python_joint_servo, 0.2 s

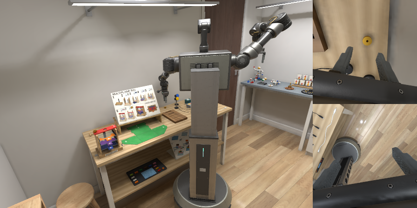R joints -19 133 23 109 -72 37 131, 427 -469 533, 0 0 -100, 0 -100 0, 110. L joints 81 -2 129 60 51 11 140, 580 401 97, -1 0 -100, 91 42 -1, 50. Torso joints 916. Base. Camera -1318 68 840, 90 21 -37, 20 -98 -8
right.servo_j([-0.337, 2.319, 0.399, 1.906, -1.259, 0.637, 2.291])
right.gripper.move(0.110)
left.servo_j([1.412, -0.038, 2.258, 1.048, 0.888, 0.188, 2.443])
left.gripper.move(0.050)
torso.move(0.916)
base.move(0.000, 0.000, 0.000)

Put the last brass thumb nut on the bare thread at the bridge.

right.servo_j([-0.338, 2.318, 0.398, 1.905, -1.259, 0.636, 2.290])
left.servo_j([1.391, -0.026, 2.270, 1.014, 0.873, 0.189, 2.462])
